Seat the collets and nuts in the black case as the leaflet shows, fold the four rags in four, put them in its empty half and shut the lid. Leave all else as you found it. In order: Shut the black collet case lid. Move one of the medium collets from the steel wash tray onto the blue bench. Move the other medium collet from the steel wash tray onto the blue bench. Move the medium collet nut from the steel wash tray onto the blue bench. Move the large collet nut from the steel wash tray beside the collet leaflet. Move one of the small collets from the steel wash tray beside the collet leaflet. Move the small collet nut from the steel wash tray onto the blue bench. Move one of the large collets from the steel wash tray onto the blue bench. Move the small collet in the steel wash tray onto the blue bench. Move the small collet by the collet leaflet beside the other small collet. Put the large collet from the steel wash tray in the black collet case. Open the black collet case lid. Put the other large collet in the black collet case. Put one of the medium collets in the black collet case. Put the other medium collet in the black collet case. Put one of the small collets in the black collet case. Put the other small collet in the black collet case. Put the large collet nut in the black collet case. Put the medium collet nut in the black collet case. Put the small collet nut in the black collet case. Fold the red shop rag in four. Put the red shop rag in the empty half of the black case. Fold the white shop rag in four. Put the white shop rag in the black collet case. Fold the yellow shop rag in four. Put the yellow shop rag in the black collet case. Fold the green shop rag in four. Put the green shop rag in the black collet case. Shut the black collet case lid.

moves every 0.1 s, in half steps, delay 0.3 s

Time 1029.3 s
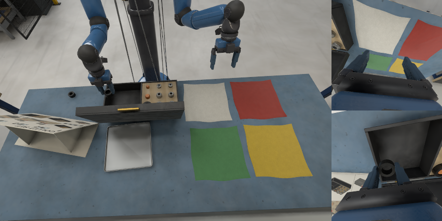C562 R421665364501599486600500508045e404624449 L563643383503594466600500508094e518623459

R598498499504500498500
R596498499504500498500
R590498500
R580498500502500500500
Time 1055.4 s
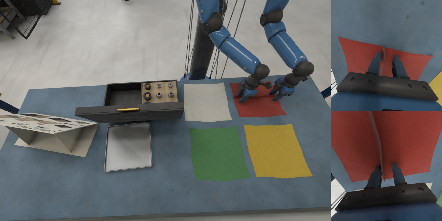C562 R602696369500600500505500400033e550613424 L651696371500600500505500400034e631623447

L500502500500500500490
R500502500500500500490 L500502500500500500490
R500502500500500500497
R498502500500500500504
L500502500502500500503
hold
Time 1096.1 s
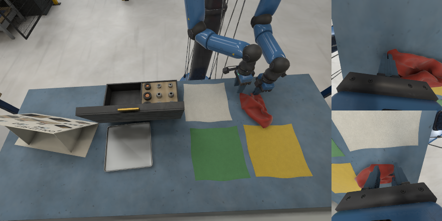C562 R592674372512599494492507599040e535630437 L627696378500600500509500400002e627633458

L528482500
L532486499
L536492499
L536496499
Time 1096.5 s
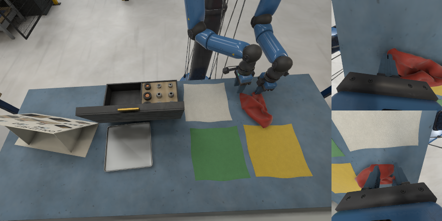C562 R592674372512599494492507599040e535630437 L631693378500600500509500400002e627633458

L538496499
L538496499
L536498499
L536498499
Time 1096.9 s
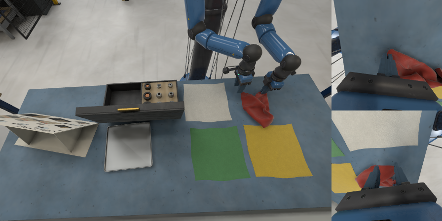C562 R592674372512599494492507599040e535630437 L639692378500600500509500400002e628633457

L530496498
L524498500
L514500499
hold
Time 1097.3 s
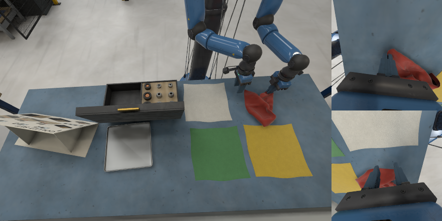C562 R592674372512599494492507599040e535630437 L647691377500600500509500400002e629633455

L500498500
hold
hold
hold
R514508505502500502500
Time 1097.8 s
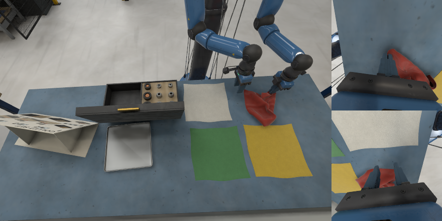C562 R592674372512599494492507599040e535630437 L649691377500600500509500400002e629633455

R529518510
R541526515504500504500
R551532520505500508500
R559538521505500508500
R561542521504500506500
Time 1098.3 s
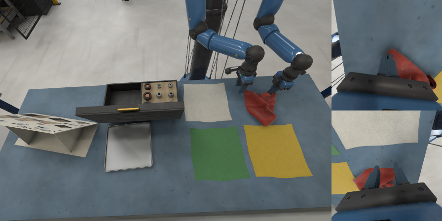C562 R597677374510599496492505600040e538629435 L649691377500600500509500400002e629633455

R551544518504500506500
R539544513
R526540506502500500500
R516536503
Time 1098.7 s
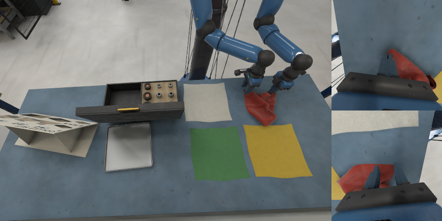C562 R610687378504600500492501600040e548625431 L649691377500600500509500400002e629633455

R510528501
R506518500
R504508500
hold
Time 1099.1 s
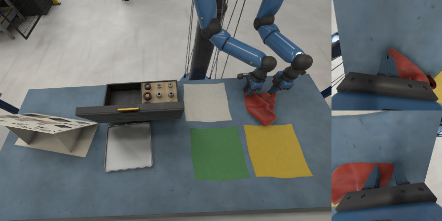C562 R614695379503600501492500600040e552623429 L649691377500600500509500400002e629633455

hold
hold
R500504502500500500490
R500504502500500500490
R498504502502500500490
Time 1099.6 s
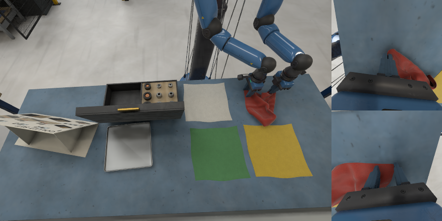C562 R615696379504600500492500600040e552623429 L649691377500600500509500400002e629633455

hold
R498504502500500500490
R498504502500500500503
R498504502502500500494
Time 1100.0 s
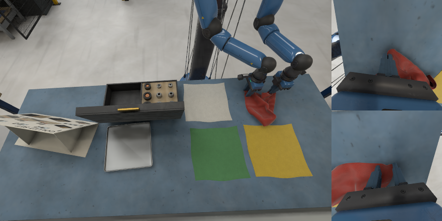C562 R615696379503600500492500600030e552623429 L649691377500600500509500400002e629633455

hold
hold
R500504500500500500490
R500504500500500500490
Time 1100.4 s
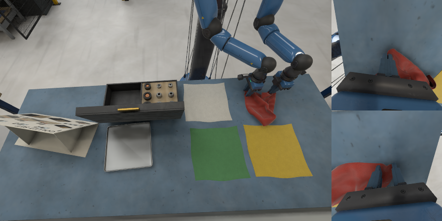C562 R615696379503600500492500600033e552623429 L649691377500600500509500400002e629633455

R498504502502500500503
R498504502502500500494
R498504502500500500490
R498504500500500500490
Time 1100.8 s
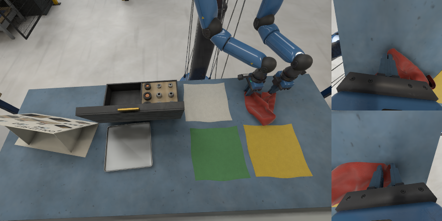C562 R615696379503600500492500600025e552623429 L649691377500600500509500400002e629633455

R498504500500500500490
R498504500502500500490
R498504502502500500504
hold
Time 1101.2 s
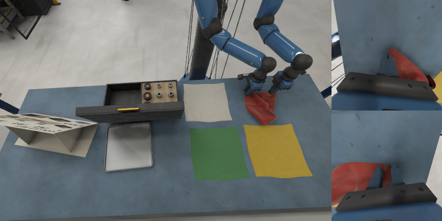C562 R615696379503600500492501600015e552623429 L649691377500600500509500400002e629633455

R498504502500500500492
R498504502500500500492
R498504500500500500491
R498504500500500500490
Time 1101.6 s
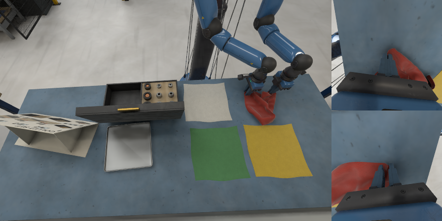C562 R615696379503600500492500600019e552623429 L649691377500600500509500400002e629633455

R498504500502500500491
R498504502502500500495
R498504502500500500495
R498506502500500500495
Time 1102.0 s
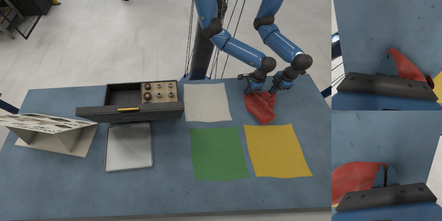C562 R615696379503600500492500600010e552623429 L649691377500600500509500400002e629633455

hold
hold
hold
hold
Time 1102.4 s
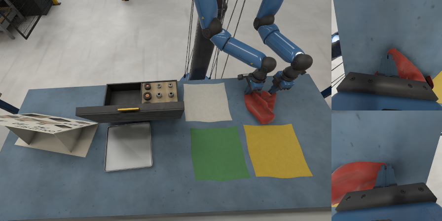C562 R615696379504600500492501600004e552623429 L649691378500600500509500400002e629633455

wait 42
R494488496 L502484498498500500500
R491468491498500502500 L504468498
R489448485496500502500 L504456500496500500500
R485440485496500504500 L504446500494500500500
R485438483496500504500 L506442498494500500500
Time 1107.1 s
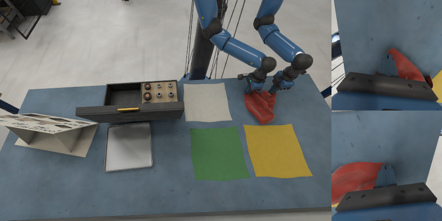C562 R614694379503600500492501600003e551623429 L649689377500600499509499400002e629633455

R485438481494500502500 L506442496492498499500
R486438477490496501500 L507442493488494499500
R484440475488494501500 L505444488486492499500
R482440472486494499500 L505444488486492497500
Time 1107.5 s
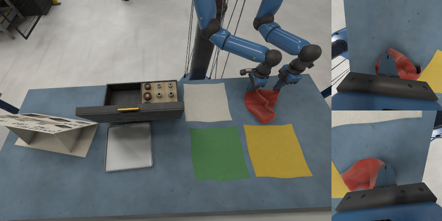C562 R612680375502600496492504600003e550624430 L651677377501600494509494401002e629633456

R482442470484492499500 L505442488484492497500
R482442470484490499500 L505440488484492497500
R482442470484492499500 L505442488484492497500
R482442470484492497500 L505442488484492499500
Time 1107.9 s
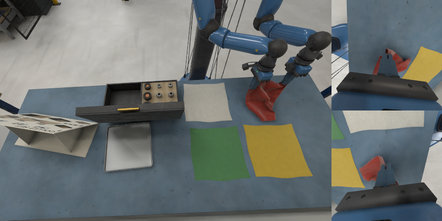C562 R608667369503599486487514598003e548625430 L652664374503599484514483402002e629633456

R484440471484492497500 L503442490484492499500
R486438473484490499500 L498440494484490497500
R488436475482490497500 L496440498484490495500
R490436477482490495500 L496442500484490495500
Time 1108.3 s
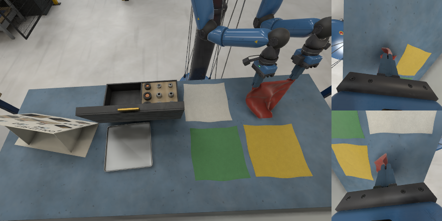C562 R604654362506596474481526595003e547625430 L653651372506596472520471406002e629633456

R492436479482490495500 L494444502484490495500
R493440483482490497500 L496450502486492495500
R493448485484492497500 L496458502488492497500
R495460488488494497500 L498466500490494497500
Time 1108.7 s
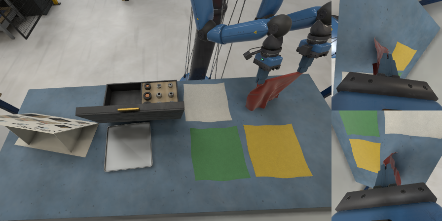C562 R602639357512592462475539588003e546625429 L652637371512591461526459412002e629633456

R497470492492496497500 L498474500492496497500
R496484496496498500500 L500486500
R498496498
hold
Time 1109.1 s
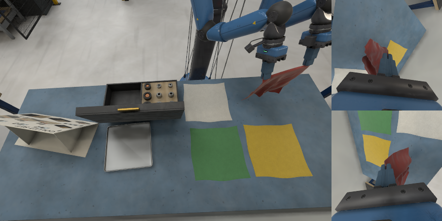C562 R600629354517587454471549582003e546625428 L651628372516587454529451418002e629633455

hold
hold
hold
hold
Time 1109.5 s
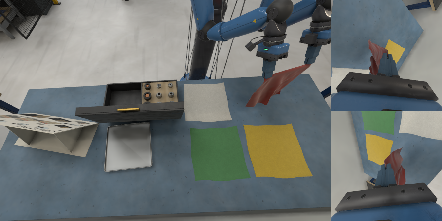C562 R600627353517587453471550582003e546624428 L651627372517587453529450418002e629633455

hold
hold
hold
hold
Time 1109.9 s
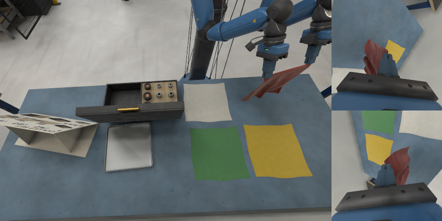C562 R600628353517587453471550582003e546624428 L651628372517587453529450418002e629633455

hold
hold
hold
hold
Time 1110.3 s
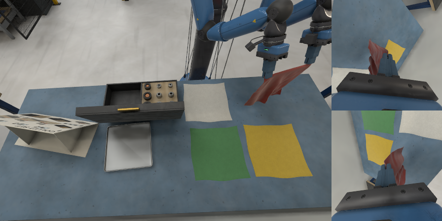C562 R600628353517587453471550582003e546624428 L651628372517587453529450418002e629633455

hold
hold
hold
hold
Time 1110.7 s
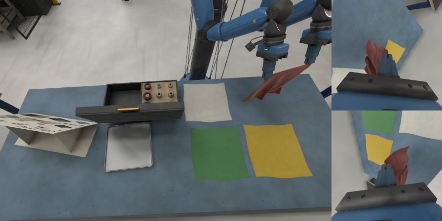C562 R600628353517587453471550582003e546624428 L651628372517587453529450418002e629633455

hold
hold
hold
hold
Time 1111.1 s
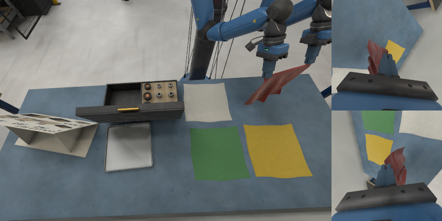C562 R600628353517587453471550582003e546624428 L651628372517587453529450418002e629633455

hold
hold
hold
hold
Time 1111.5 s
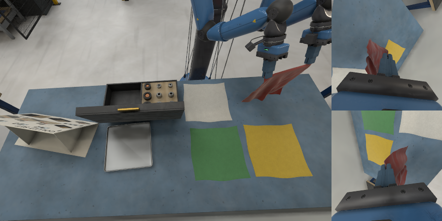C562 R600628353517587453471550582003e546624428 L651628372517587453529450418002e629633455

hold
hold
hold
hold
